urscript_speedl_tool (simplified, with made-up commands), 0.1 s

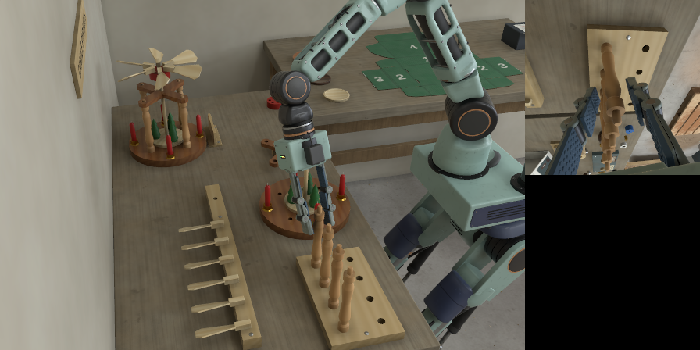R 111 749 901, 21 91 -35, 85 0 52, 42. Base. Camera 900, 0 58 82, 100 1 0

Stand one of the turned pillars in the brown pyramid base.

speedl(in_tool([-0.006, -0.005, 0.000, 0.00, 0.00, 0.00]), a=5)
rq_move(252)
set_base([0.000, 0.000, 0.00])
